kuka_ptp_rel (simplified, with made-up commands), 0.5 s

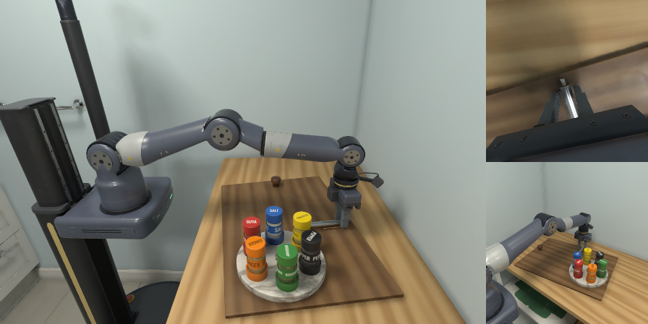R joints 3 83 13 0 83 167, 751 -33 29, 1 0 -100, 18 -98 0, 29. Torso joints 571. Base. Camera 548 -725 556, -11 90 -43, 99 9 -6

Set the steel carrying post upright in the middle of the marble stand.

PTP_REL {A1 0.10, A2 -0.53, A3 1.11, A4 0.08, A5 -0.99, A6 -0.11}
GRIP(7.4)
